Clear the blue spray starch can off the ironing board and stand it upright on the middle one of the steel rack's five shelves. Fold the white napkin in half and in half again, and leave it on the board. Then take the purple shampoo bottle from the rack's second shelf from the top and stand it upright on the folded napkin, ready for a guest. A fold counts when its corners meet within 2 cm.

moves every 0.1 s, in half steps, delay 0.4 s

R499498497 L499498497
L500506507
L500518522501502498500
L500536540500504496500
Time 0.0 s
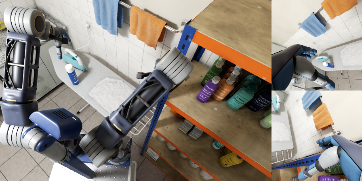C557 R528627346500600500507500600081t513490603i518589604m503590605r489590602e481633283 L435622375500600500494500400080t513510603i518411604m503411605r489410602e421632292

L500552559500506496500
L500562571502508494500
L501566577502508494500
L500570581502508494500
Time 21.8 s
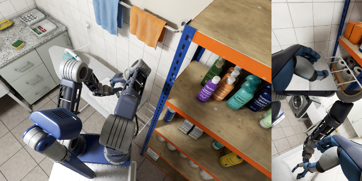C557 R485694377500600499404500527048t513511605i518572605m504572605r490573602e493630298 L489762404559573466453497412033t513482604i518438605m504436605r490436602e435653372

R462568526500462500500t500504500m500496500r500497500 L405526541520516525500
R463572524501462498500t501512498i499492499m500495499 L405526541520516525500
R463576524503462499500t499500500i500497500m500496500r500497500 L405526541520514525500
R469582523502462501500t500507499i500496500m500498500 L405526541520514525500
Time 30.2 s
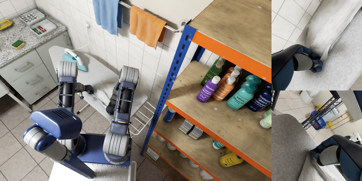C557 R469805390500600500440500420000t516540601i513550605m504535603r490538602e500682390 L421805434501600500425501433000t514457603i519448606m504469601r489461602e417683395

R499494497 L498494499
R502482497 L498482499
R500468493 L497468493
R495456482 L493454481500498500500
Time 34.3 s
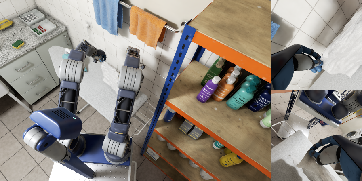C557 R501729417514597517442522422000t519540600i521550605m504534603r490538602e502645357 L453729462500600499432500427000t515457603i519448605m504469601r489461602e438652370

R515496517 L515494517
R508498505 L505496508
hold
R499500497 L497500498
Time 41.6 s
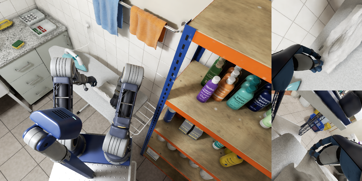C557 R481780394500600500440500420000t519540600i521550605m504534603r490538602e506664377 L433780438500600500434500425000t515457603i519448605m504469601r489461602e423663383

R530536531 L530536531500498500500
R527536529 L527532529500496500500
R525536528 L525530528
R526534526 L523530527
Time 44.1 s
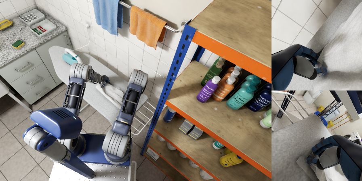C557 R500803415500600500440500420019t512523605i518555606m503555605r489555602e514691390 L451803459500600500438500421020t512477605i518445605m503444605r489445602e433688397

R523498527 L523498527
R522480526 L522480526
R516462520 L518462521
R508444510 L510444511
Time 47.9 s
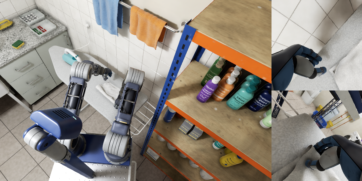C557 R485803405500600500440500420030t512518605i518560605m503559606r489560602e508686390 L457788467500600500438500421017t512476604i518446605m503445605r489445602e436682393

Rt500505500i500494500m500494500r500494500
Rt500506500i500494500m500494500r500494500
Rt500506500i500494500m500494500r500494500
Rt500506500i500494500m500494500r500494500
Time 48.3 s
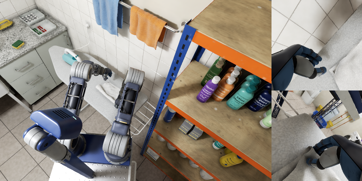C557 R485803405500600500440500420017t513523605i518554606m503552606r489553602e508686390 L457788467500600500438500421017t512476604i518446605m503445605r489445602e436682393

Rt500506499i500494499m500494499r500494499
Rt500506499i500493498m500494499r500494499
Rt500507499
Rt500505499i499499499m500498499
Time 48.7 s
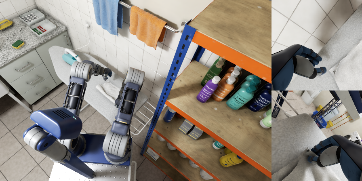C557 R485803405500600500440500420003t513530605i518546606m503544606r489545603e508686390 L457788467500600500438500421017t512476604i518446605m503445605r489445602e436682393

Rt501515495i499493498m501495498
Rt503525489i498486495m501492496
Rt504531484i498482491m501490494
Ri497482491
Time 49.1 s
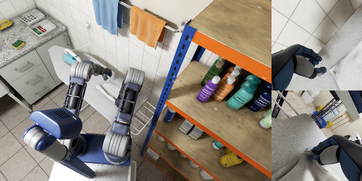C557 R485803405500600500440500420000t513531606i518543605m503540606r489539602e508686390 L457788467500600500438500421017t512476604i518446605m503445605r489445602e436682393

hold
hold
R497498493
R493498488m500490494
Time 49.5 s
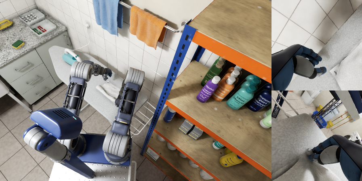C557 R485803405500600500440500420000t513534605i518543606m503539606r489539602e508686390 L457788467500600500438500421017t512476604i518446605m503445605r489445602e436682393

R491496487
R491496487t503529485
Rt502519492i498491496m500499498r499506501
Rt500498498i499508500m500512500r499513501
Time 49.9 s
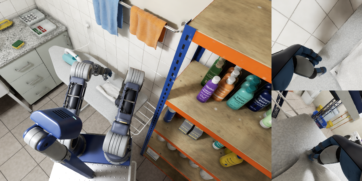C557 R485803404500600500440500420000t514534605i519543606m504539606r489539602e508686390 L457788467500600500438500421017t512476604i518446605m503445605r489445602e436682393

Rt499482500i500519500m500521500r499523501
Rt499478500i499520500m500523500r501516500
Ri499515500
Rt500493500i499505499m500507500r501506499
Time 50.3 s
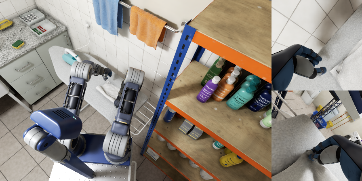C557 R484803403500600500440500420000t513535604i519545606m504542605r488544602e508685389 L457788467500600500438500421017t512476604i518446605m503445605r489445602e436682393

hold
hold
hold
R499496497
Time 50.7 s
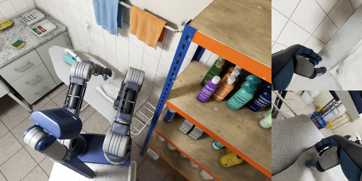C557 R484803403500600500440500420038t512514604i518564606m503564605r489561602e508685389 L457788467500600500438500421017t512476604i518446605m503445605r489445602e436682393

R500484500
R502468501
R507452504
R514446511
R529452528e502478489
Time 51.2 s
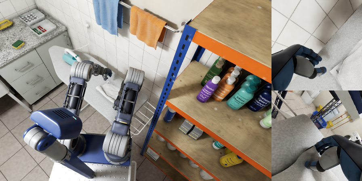C557 R484803403500600500440500420037t512514605i518564605m503565605r489564602e508684389 L457788467500600500438500421017t512476604i518446605m503445605r489445602e436682393

R544464543
R550472549
R549478546
R538482537
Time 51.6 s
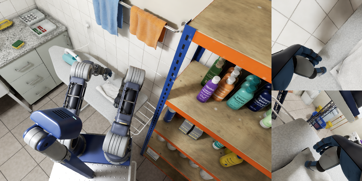C557 R486793405500600500440500420037t512514605i518564605m503565605r489564602e509677386 L457788467500600500438500421017t512476604i518446605m503445605r489445602e436682393

R525488523
R512492510
R503496502
hold
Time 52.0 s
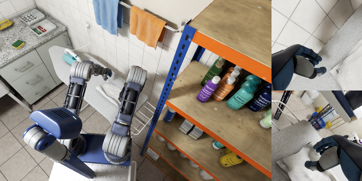C557 R496787416500600500440499420037t512514605i518564605m503565605r489564602e512680386 L457788467500600500438500421017t512476604i518446605m503445605r489445602e436682393

hold
hold
hold
hold
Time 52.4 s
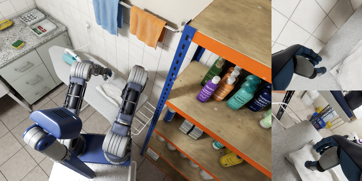C557 R499786418500600500440500420037t512514605i518564605m503565605r489564602e512680386 L457788467500600500438500421017t512476604i518446605m503445605r489445602e436682393

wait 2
L495506482m500501500r500501500
L489516465m501500500r500502500
L484526444t501493498i500504499m500502499
R498498499 L480536430t500498500i500502500m500502500
L483546441t501493498i500504499m500502499r500501500
L490552467t502484494i500509497m500505498
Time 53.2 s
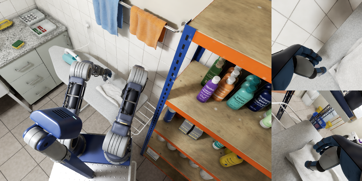C557 R499786418500600500440500420037t512514605i518564605m503565605r489564602e512680386 L456790464500600500438500421017t512476604i518446605m503446605r489446602e434681393

R499500497 L497546498t500498500i500502500m500501500
L504532519t500494498i500504499m500502500
R499498497 L507514533t499510504i500495502m500498502
L508502539m500498501
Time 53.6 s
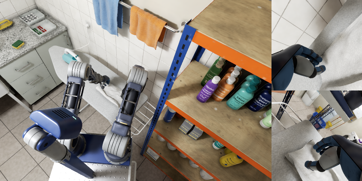C557 R499786418500600500440500420037t512514605i518564605m503565605r489564602e512680386 L453800453500600500438500421003t514467602i518452604m503449604r489447602e434682394

L507498540
L506498539i500498500
L507498540
L507496540
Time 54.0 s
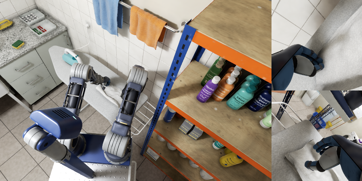C557 R499786418500600500440500420037t512514605i518564605m503565605r489564602e512680386 L454804459500600500438500421008t513470604i518450605m503449605r489447602e433689397

L508482536
L508466529
L505448518
L500436507
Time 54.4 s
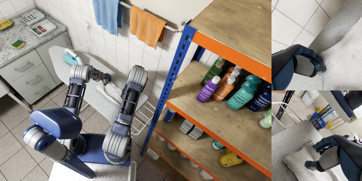C557 R499786418500600500440500420037t512514605i518564605m503565605r489564602e512680386 L456804468500600500438500421012t513473605i518448605m503448605r489447602e432694399

L499442502
L500458500
L498476499
hold
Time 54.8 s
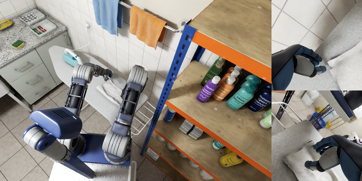C557 R499786418500600500440500420037t512514605i518564605m503565605r489564602e512680386 L457794473500600500438500421013t513473605i518448605m503448605r489447602e436690397

hold
hold
L493500481t500505499i500495500m500495500r500495500
L484500461
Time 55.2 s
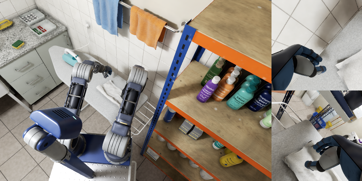C557 R499786418500600500440500420037t512514605i518564605m503565605r489564602e512680386 L457788474500600500438500421013t513473605i518448605m503448605r489447602e436686395

L476500449t500512500i500488500m500488500r500489500
L471502441t500506500i500495500m500495500r500495500e464468489
L471504438t500514500i500486500m500487500r500488500e470470488
L471506438t500505500i500496500m500496500r500496500e479474489
L472510444t500511500i500489500m500489500r500489500
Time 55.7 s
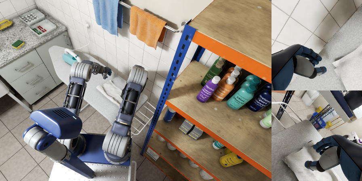C557 R499786418500600500440500420037t512514605i518564605m503565605r489564602e512680386 L454789468500600500438500421021t513477604i518443605m503443605r489443602e431682394

L473516449
L478524457
L482530465t500503500
L489534476
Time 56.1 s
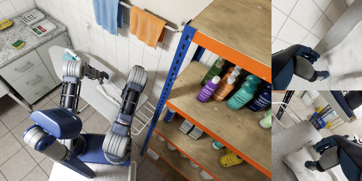C557 R499786418500600500440500420037t512514605i518564605m503565605r489564602e512680386 L448790456500600500438500421043t513489604i518432605m503432605r489433602e427676392

L491536487
L496532495
L499528497
L501516498
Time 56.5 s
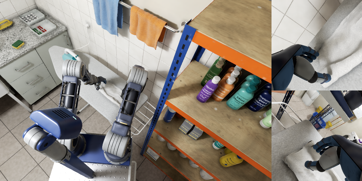C557 R499786418500600500440500420037t512514605i518564605m503565605r489564602e512680386 L444796448500600500438500421057t513496605i518425605m503425605r489426602e428678393

hold
hold
Lt500495500i500505500m500505500r500504500
hold
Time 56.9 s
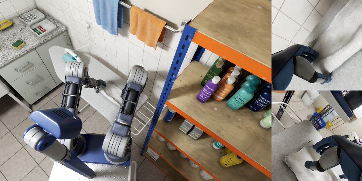C557 R499786418500600500440500420037t512514605i518564605m503565605r489564602e512680386 L443803447500600500438500421058t512496605i518425605m503425605r489425602e429683395

Lt500495500i500505500m500505500r500504500
Lt500496500i500505500m500505500r500505500
Lt500496500i500505500m500505500r500505500
Lt500496500i500505500m500505500r500505500
Lt500496500i500505500m500505500r500505500
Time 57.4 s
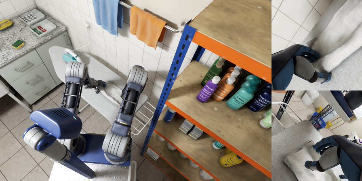C557 R499786418500600500440500420037t512514605i518564605m503565605r489564602e512680386 L443803447500600500438500421050t513492605i518430605m503430605r489429602e429683395

Lt500496500i500505500m500505500r500506500
Lt500496500i500505500m500505500r500506500
Lt500496500i500505500m500505500r500506500
Lt500496500i500505500m500505500r500506500
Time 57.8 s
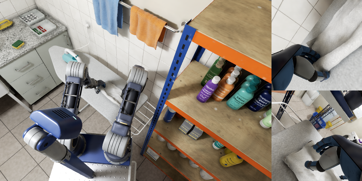C557 R499786418500600500440500420037t512514605i518564605m503565605r489564602e512680386 L443803447500600500438500421040t513488605i518436605m503435605r489435603e429683395

Lt500495500i500505500m500505500r500506500
Lt500495500i500505500m500505500r500506500
Lt500495500i500505500m500505500r500506500
Lt500495500i500505500m500505500r500506500
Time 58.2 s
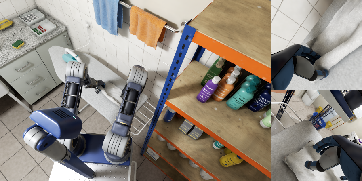C557 R499786418500600500440500420037t512514605i518564605m503565605r489564602e512680386 L443803447500600500438500421029t513483605i518442605m503442605r489442603e429683395

Lt500495500i500505500m500505500r500506500
Lt500494500i500506500m500506500r500506499
Lt500494500i500506500m500506500r500506499
Lt500494500i500506500m500506500r500506500
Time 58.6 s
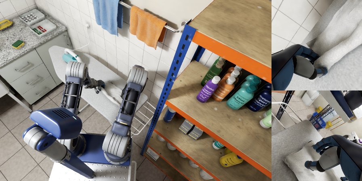C557 R499786418500600500440500420037t512514605i518564605m503565605r489564602e512680386 L443803447500600500438500421017t513478605i518448605m503448605r489449603e429683395

Lt500494500i500506499m500506500r500505500
Lt500494499i500506498m500506499r500504500
Lt500494499i500505498m500505499
Lt500493499
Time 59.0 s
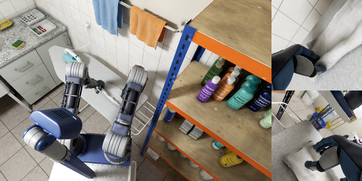C557 R499786418500600500440500420037t512514605i518564605m503565605r489564602e512680386 L443803447500600500438500421004t513472605i518455606m503455606r489457602e429683395

Lt500492498i499504499
Lt502481493i498511496m501506497
Lt503472486i497517492m501509495
Lt504469484i497519491m501510494
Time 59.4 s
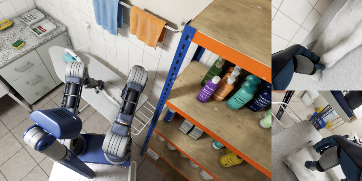C557 R499786418500600500440500420037t512514605i518564605m503565605r489564602e512680386 L443803447500600500438500421000t513468605i519457606m503460606r489461602e429683395

hold
hold
hold
R489484491500504500500 Lt503473486i497515492m500508495r500498500
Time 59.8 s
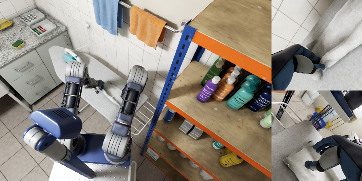C557 R499786418500600500440500420037t512514605i518564605m503565605r489564602e512680386 L443803447500600500438500421000t513467605i519457606m505460606r489462602e429683395

R479466482500510500500 Lt501488494i499501498m499496498r499489501
R466442471500514500500 Lt500510499i499486500m499483500r499480501
R456426462500518500500 Lt500519500i499481500m499481500r500481500
R447416457500522500500 Lt500523501i499480500m500484500
R445414455500524500500e471420441 Lt500513501i499489500m500489500r501491499
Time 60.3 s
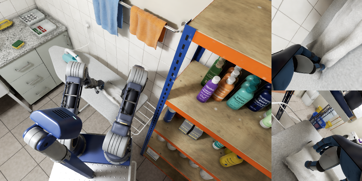C557 R497784417500600500438500421037t512514605i518564605m503565605r489564602e512677384 L443803447500600500438500421000t513467605i519457606m505460606r489460602e429683395

R445412455500524500500 Lt500505500m500494500
R444412454500524500500 L499494497
R444412454500524500500 L501478498
R444412454499524502500 L501460498
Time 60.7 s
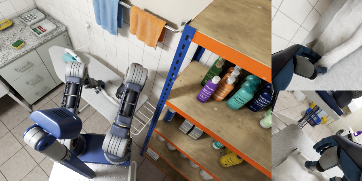C557 R487768409500600500427500431037t512514605i518564605m503565605r489564602e507660373 L443803447500600500438500421032t513484605i518437606m503440605r489440602e429683395

R445412455499524502500 L500444496500504500500e481458481
R445414455500522500500 L498440492500512500500t500499500i500501500e474454478
R448412452500524500500 L498456484500524500500e472470484
R454412446499526502500 L501478479500534500500
